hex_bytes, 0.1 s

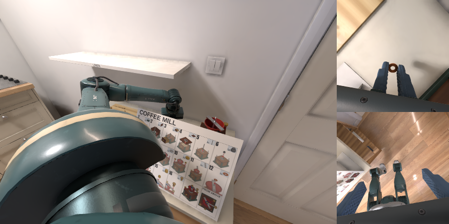R 382 139 -12, 0 100 0, 54 0 -84, 110. L 16 455 543, -4 96 26, 100 1 10, 18. Base. Head 57 34. Camera 557, 0 56 83, 100 0 0

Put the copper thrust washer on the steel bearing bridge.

80080080080080080000078A8F277D7CF8427A6FFA800800800800800
